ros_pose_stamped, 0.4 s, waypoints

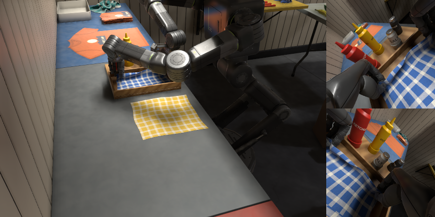R 338 -43 47, 1 -3 -100, 26 -97 3, 0, tips 16 34 124, 21 47 124, 4 45 125, -12 47 122, -28 49 109. L 542 -33 47, -1 -3 -100, 15 99 -3, 0, tips 16 -35 123, 22 -47 125, 5 -45 125, -13 -47 122, -28 -49 109. Base. Camera 638 1190 688, -20 -80 -57, -97 24 0
right_pose: {position: {x: 0.3380, y: -0.0432, z: 0.0472}, orientation: {x: 0.991, y: 0.130, z: 0.001, w: 0.013}}
right_gripper: {position: 0.0000}
right_thumb: {thumb_x: 0.0156, thumb_y: 0.0338, thumb_z: 0.1239}
right_index: {index_x: 0.0206, index_y: 0.0465, index_z: 0.1243}
right_middle: {middle_x: 0.0040, middle_y: 0.0453, middle_z: 0.1248}
right_ring: {ring_x: -0.0125, ring_y: 0.0472, ring_z: 0.1220}
right_little: {little_x: -0.0279, little_y: 0.0492, little_z: 0.1092}
left_pose: {position: {x: 0.5419, y: -0.0328, z: 0.0473}, orientation: {x: -0.076, y: -0.997, z: 0.013, w: 0.002}}
left_gripper: {position: 0.0000}
left_thumb: {thumb_x: 0.0155, thumb_y: -0.0347, thumb_z: 0.1232}
left_index: {index_x: 0.0221, index_y: -0.0471, index_z: 0.1246}
left_middle: {middle_x: 0.0046, middle_y: -0.0451, middle_z: 0.1248}
left_ring: {ring_x: -0.0129, ring_y: -0.0465, ring_z: 0.1219}
left_little: {little_x: -0.0280, little_y: -0.0489, little_z: 0.1095}
base: {forward: 0.0000, left: 0.0000, turn_left: 0.000}

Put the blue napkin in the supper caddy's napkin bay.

right_pose: {position: {x: 0.3377, y: -0.0434, z: 0.0495}, orientation: {x: 0.991, y: 0.130, z: 0.001, w: 0.014}}
right_gripper: {position: 0.0374}
right_thumb: {thumb_x: 0.0151, thumb_y: 0.0165, thumb_z: 0.1243}
right_index: {index_x: 0.0213, index_y: 0.0758, index_z: 0.1259}
right_middle: {middle_x: 0.0039, middle_y: 0.0723, middle_z: 0.1261}
right_ring: {ring_x: -0.0131, ring_y: 0.0737, ring_z: 0.1232}
right_little: {little_x: -0.0292, little_y: 0.0761, little_z: 0.1098}
left_pose: {position: {x: 0.5417, y: -0.0331, z: 0.0491}, orientation: {x: -0.076, y: -0.997, z: 0.013, w: 0.002}}
left_gripper: {position: 0.0381}
left_thumb: {thumb_x: 0.0153, thumb_y: -0.0163, thumb_z: 0.1243}
left_index: {index_x: 0.0220, index_y: -0.0751, index_z: 0.1267}
left_middle: {middle_x: 0.0040, middle_y: -0.0766, middle_z: 0.1272}
left_ring: {ring_x: -0.0131, ring_y: -0.0750, ring_z: 0.1226}
left_little: {little_x: -0.0293, little_y: -0.0757, little_z: 0.1102}
